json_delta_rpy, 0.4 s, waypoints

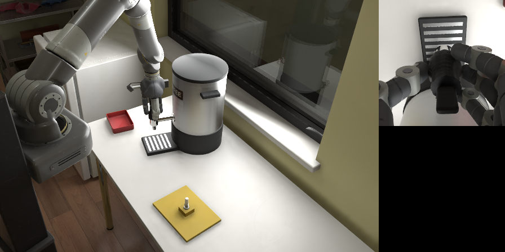R 600 136 192, 2 -1 -100, 56 83 1, 39, tips 0 -28 175, 30 19 176, 0 34 179, -30 18 176. Camera -319 -866 1163, 60 52 -61, 67 -74 3

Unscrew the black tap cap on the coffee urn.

{"arm": {"position": {"x": 1.4, "y": 1.7, "z": 3.4}, "rotation": {"roll": 0.3, "pitch": 1.4, "yaw": 50.0}, "grip": 0.16, "thumb": {"thumb_x": 0.0, "thumb_y": 8.0, "thumb_z": -2.2}, "index": {"index_x": 0.0, "index_y": 3.7, "index_z": 1.2}, "middle": {"middle_x": 0.0, "middle_y": -13.0, "middle_z": -2.0}, "ring": {"ring_x": 0.0, "ring_y": 3.6, "ring_z": 1.0}}}
